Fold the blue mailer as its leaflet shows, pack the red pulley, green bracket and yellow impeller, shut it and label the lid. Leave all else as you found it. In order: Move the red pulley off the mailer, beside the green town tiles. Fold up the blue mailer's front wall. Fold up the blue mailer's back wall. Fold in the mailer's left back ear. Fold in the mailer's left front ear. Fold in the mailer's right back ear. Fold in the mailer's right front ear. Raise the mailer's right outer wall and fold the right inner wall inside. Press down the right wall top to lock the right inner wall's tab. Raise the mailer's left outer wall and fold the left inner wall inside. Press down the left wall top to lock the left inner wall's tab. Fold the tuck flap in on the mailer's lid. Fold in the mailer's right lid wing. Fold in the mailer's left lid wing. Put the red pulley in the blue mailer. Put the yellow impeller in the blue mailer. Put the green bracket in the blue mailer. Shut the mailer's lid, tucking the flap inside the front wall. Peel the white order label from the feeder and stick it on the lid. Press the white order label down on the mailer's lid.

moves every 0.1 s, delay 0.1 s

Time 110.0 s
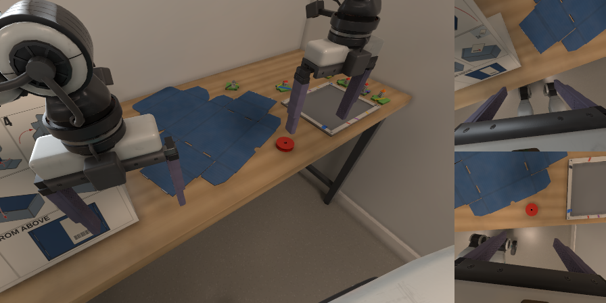C545 R551577347500600500593500536128e604496295 L464585296500600500593500536128e397527263

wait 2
R500499501501500500500
R501499503502500501500
R502498505503501502500
R503497506503501502500
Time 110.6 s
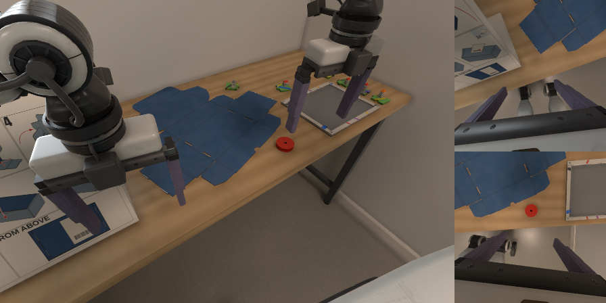C545 R552576348499600503593500536128e605497294 L464585296500600500593500536128e397527263

R504496508505501502500e506499493
R504495510506501503500e507498491
R504494511507501504500e509500490
R504494512508502504500e511502490
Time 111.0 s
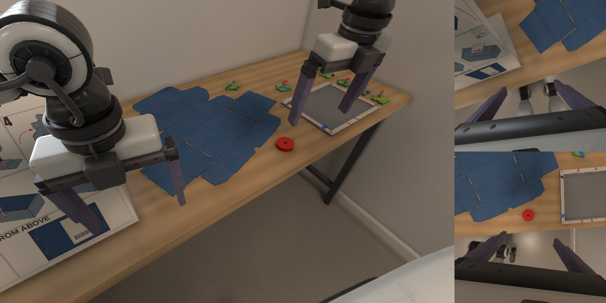C545 R553574352494599511594502534128e608496290 L464585296500600500593500536128e397527263

R504492513509502505500e512503489
R503491514510501506500e513505487
R503490515511501506500e514506486
R502488516511501507500e514507487
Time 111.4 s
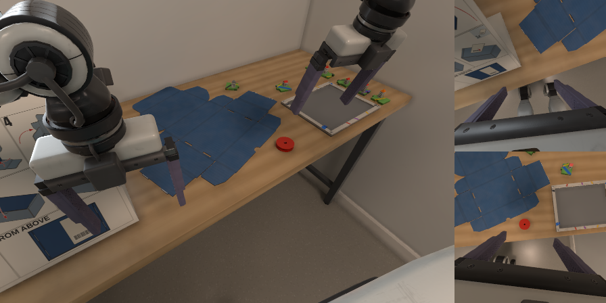C545 R555571358487596526594504533128e614498285 L464585296500600500593500536128e397527263

R500486516512500508500e515509486
R499485516513500508500e515511486
R496483516514500509500e515513486
R493481515515499510500e515515487
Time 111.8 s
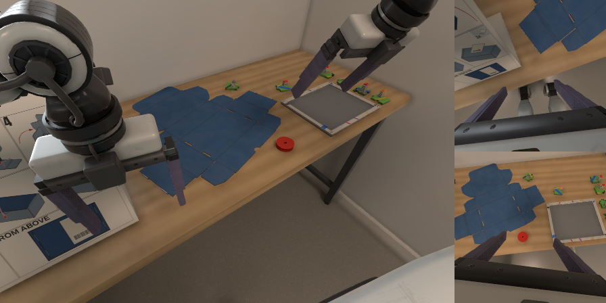C545 R554564365475586544594510534128e620503279 L464585296500600500593500536128e397527263

R490479514515498511500e515518488
R487476513515497511500e514520489
R483474511516496512500e512521491
R479470508517494512500e512523492
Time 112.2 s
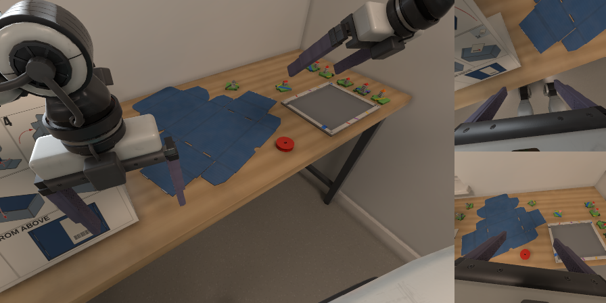C545 R549554371459569560590517541128e626511274 L464585296500600500593500536128e397527263

R476468507520491510500e510524495
R478470511530484499500e507522498
R478472512541479487500e505518499
R478476508545478478500e503516502
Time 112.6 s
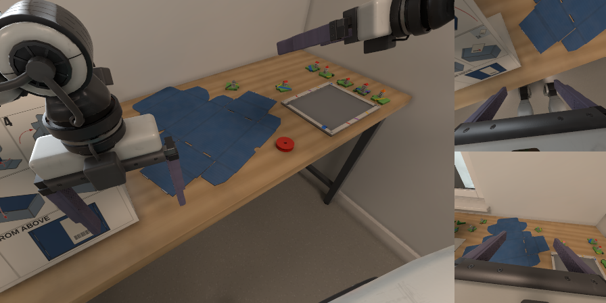C545 R539541375444539573577492564128e630521273 L464585296500600500593500536128e397527263

R478483500545479473500e502516503
R477487493546480470500e502514502
R474490486547480470500e501512502
R474489484547481471500e500510503
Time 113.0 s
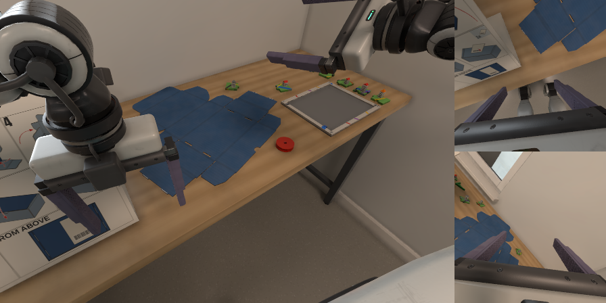C545 R528534373432515572537423552128e630527274 L464585296500600500593500536128e397527263

R484484493546486474500
R494481501545491477500
R498485502543493477500
R496492500542493476500
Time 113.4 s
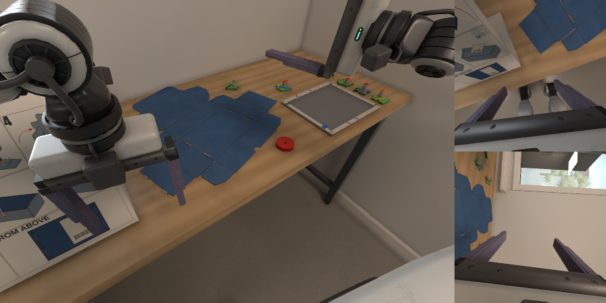C545 R524527371423497563497400491128e630531276 L464585296500600500593500536128e397527263

R494501497541492475500
R494509494540491474500
R494518492538491472500
R494528491537490471500
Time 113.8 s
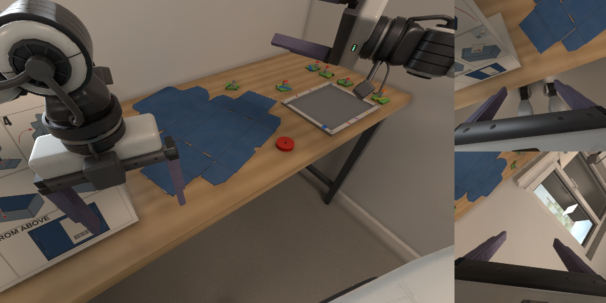C545 R521531368413496549466432435128e629535278 L464585296500600500593500536128e397527263

R496536492535489470500
R500544493534488470500
R504549494532488469500e498507506
R508555496529487469500e497504505 Le500499499
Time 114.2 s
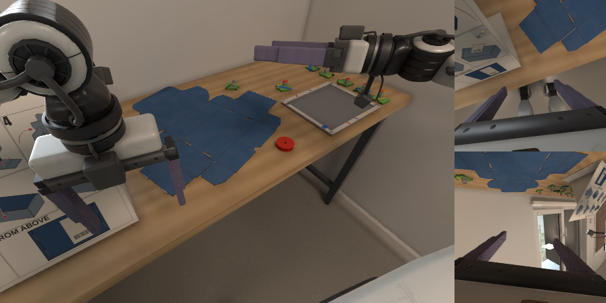C545 R521549365408516536463491408128e628539281 L464585296500600500593500536128e397527263

R513557498527486468500e498505506
R513555495526484469500e497506506
R503544483525479472500e496505509
R494533474525474475500e494504511
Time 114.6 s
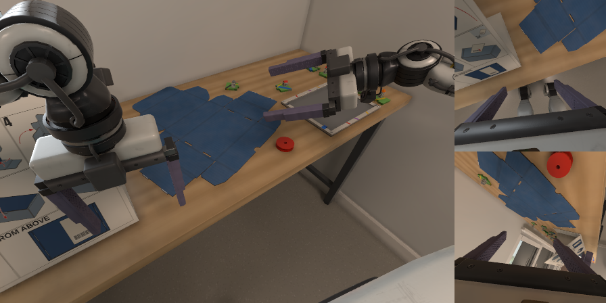C545 R524573360415547522501545411128e626542284 L464585296500600500593500536128e397527263

R493528473525473476500e494502511
R497527477524473477500e494501511
R503524483522474478500e493499512
R507522487521476478500e493498511
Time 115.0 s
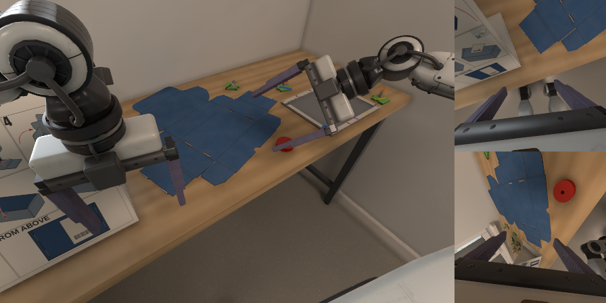C545 R523583352426566511546562437128e624542288 L464585296500600500593500536128e397527263

R510519492520477479500e494497510
R512516496519478480500e494495510
R514513500517479480500e493496510
R516510502516481480500e494496509
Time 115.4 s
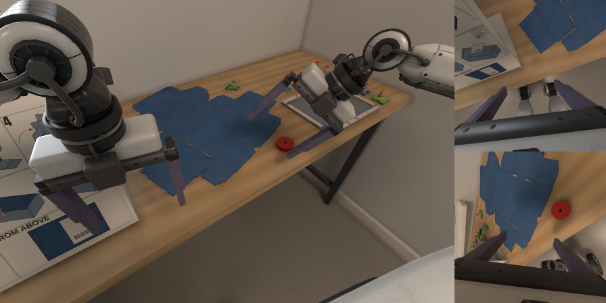C545 R528591350446583512580555476128e621540292 L464585296500600500593500536128e397527263

R517507505515482482500e495494508
R517504507513484483500e495494507
R516502508512486484500e495494508
R515500509511487485500e497495506
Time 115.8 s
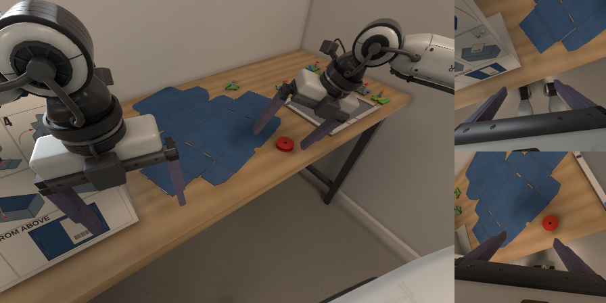C545 R535593352466592519594533508128e619538295 L464585296500600500593500536128e397527263

R515498509510489486500e496495505
R514497508509491487500e497494504 Le500500500
R512496508507492489500e497494503
R511496507506493491500e496495503
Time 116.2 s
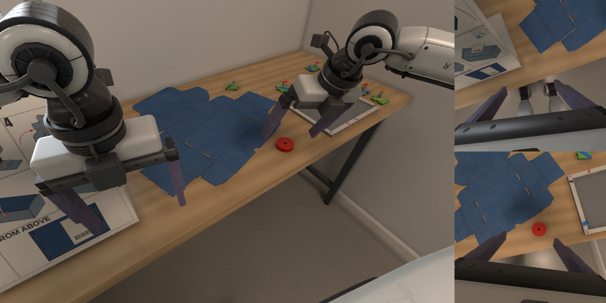C545 R542591357482594528596511527128e618535297 L464585296500600500593500536128e397527263

R509496506505495492500
R507496505504496494500
R505497503502497495500
R503499502501498497500
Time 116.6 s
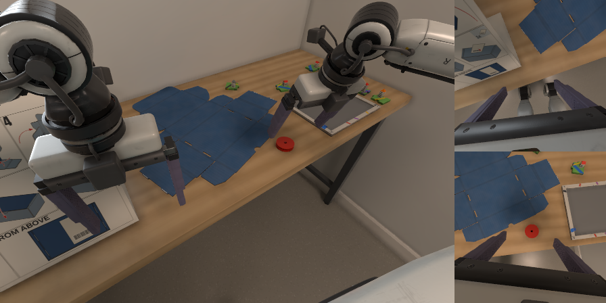C545 R545590358488594532595501533128e617534298 L464585296500600500593500536128e397527263

R501500501
hold
R500500500
hold
R500500500500500500460
R499509503501500500460
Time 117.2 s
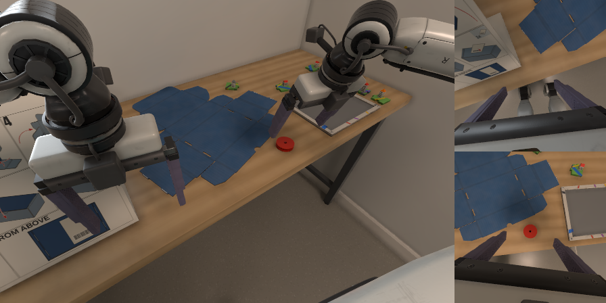C545 R545590359489594532594500533128e617534298 L464585296500600500593500536128e397527263

R497522508501501500460
R497530510
R496530510
R497526509500500500471
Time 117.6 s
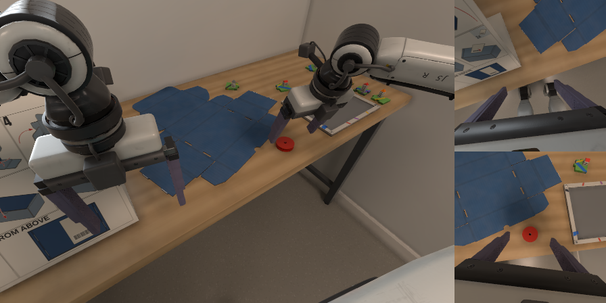C545 R544601362489594532595500532088e615537300 L464585296500600500593500536128e397527263

R497523508
R498518507
R498512505e497501503
R499506502e500497501
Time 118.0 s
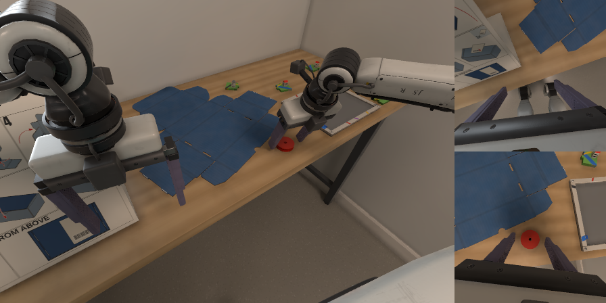C545 R543609365489594532595500533080e613539302 L464585296500600500593500536128e397527263

hold
hold
R500500500500500500460
R500500500500500500460
R500500500500500500460
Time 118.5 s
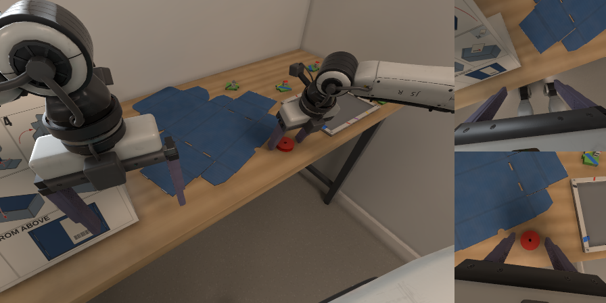C545 R543610365489594532595500533080e613538302 L464585296500600500593500536128e397527263

hold
R500500500500500500460
R500500500500500500460
R500500500500500500490
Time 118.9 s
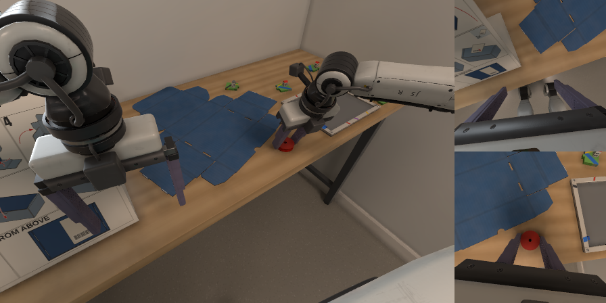C545 R543610365489594533595500533050e613538302 L464585296500600500593500536128e397527263

R500500500500500500490
R500500500500500500490
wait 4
R501485499
R501470497
R499465493
R496470488
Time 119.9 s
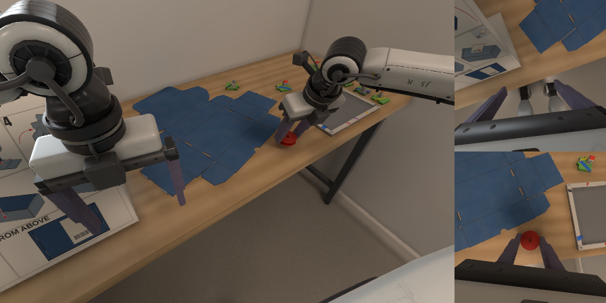C545 R543600364489594533595500533050e614536301 L464585296500600500593500536128e397527263

R489476477500502500500
R484482466500503500500
R481486461500503500500
R479488459499503500500
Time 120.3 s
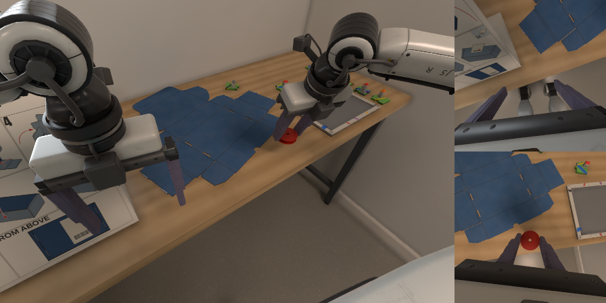C545 R537591351490594534596500529050e613534301 L464585296500600500593500536128e397527263

R479489458499503500500
R479488458499503500500
R479488458499503500500e482488514
R480489461499503500500
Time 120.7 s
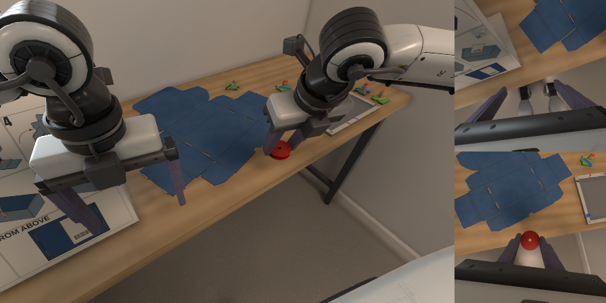C545 R526585330492594534597500524050e608530306 L464585296500600500593500536128e397527263

R488494476
R496499492499501500500
hold
R500500500500500500500
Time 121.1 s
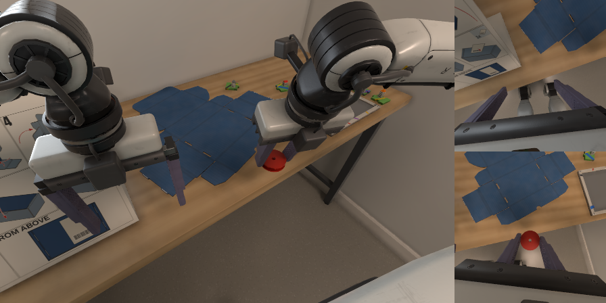C545 R524584326492594533597500522050e604528309 L464585296500600500593500536128e397527263

hold
hold
B499500504
B498500511
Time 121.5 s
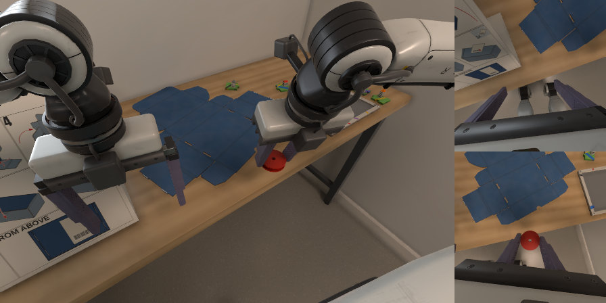C545 R524584326492594534597500523050e604528309 L464585296500600500593500536128e397527263

R500500500 B497500520
B496500528
R499500500 B495500535
B494500542
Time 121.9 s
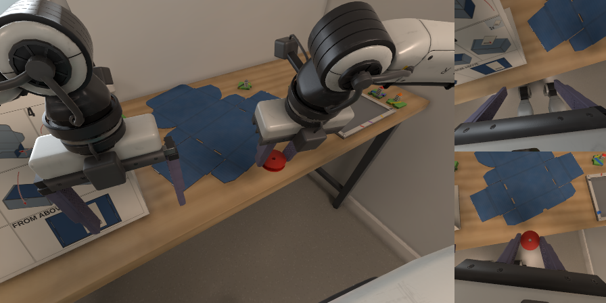C545 R524584326492594534597500523050e605528308 L464585296500600500593500536128e398527265

L499500499 B493500549
B492499555
B491499561
R500500500 B490499567
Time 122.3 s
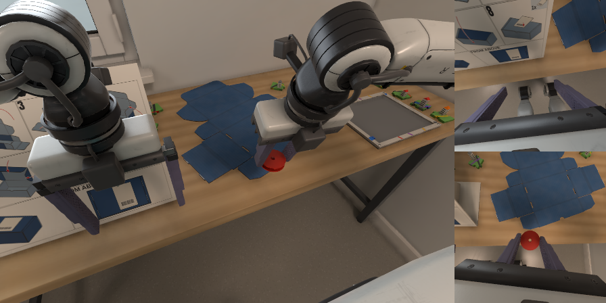C545 R524584326492594533597500523050e604528309 L464585296500600500593500536128e397527263

B490500571
R499500500 B489499575
B489499578
L500500500 B488499580
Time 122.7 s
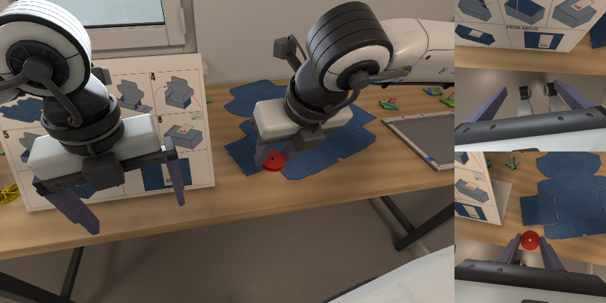C545 R524584326492594533597500523050e603528309 L464585296500600500593500536128e397527263

B488499581
B488499582
B488499583
B488499582
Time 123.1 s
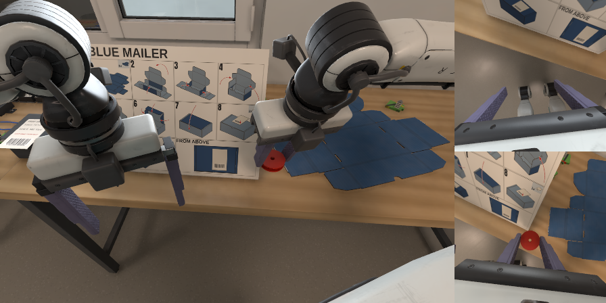C545 R524584326493594533597500522050e603528309 L464585296500600500593500536128e397527262

B488499580
B489500577
B489500574
B490499571
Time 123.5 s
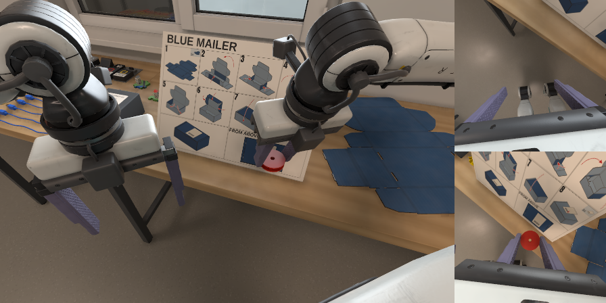C545 R524584326493594533597500523050e606528307 L464585296500600500593500536128e398527266

B490499566
B491499560
B492500554
B493500548
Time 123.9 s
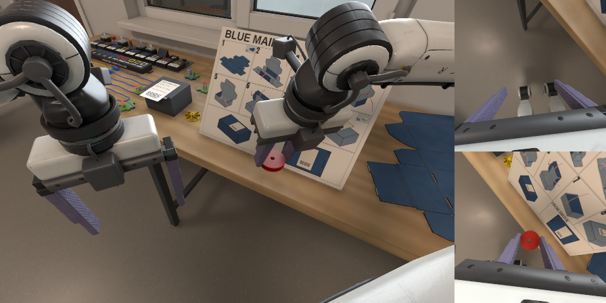C545 R524584326493594534597500522050e603528309 L464585296500600500593500536128e397527263

R501500500 B494500542
B495499535
L501500500 B496500527
B498500518
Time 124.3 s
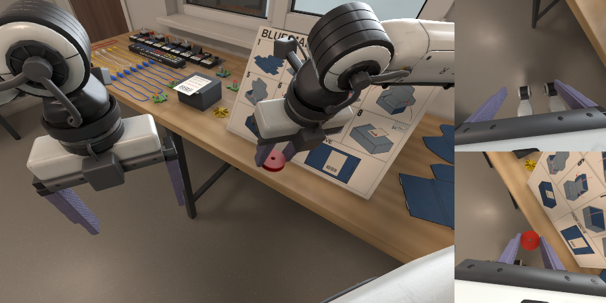C545 R524584326492594534597500522050e604528309 L464585296500600500593500536128e397527263

B499500510
R501500500 L501500501
hold
hold
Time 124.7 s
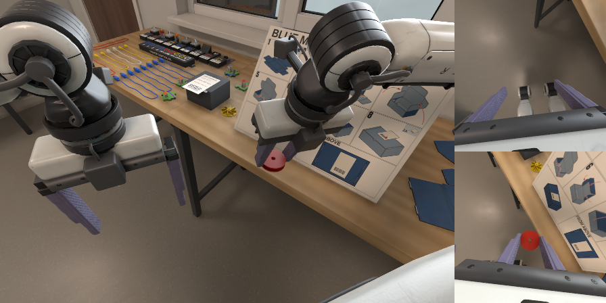C545 R524584326492594534597500522050e604528309 L464585296500600500593500536128e397527263

hold
hold
B499500504
B498500512
B497500523
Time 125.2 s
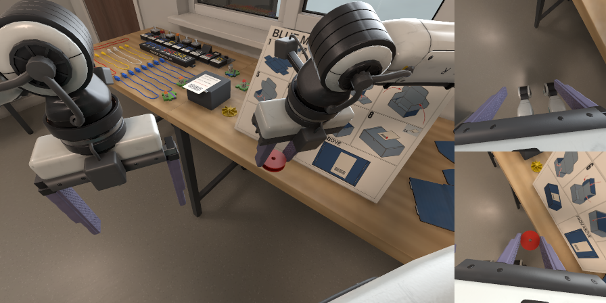C545 R524584326492594534597500523050e604528309 L464585296500600500593500536128e397527263

B495500533
R499500500 B494500542
B493500551
L499500500 B492499559
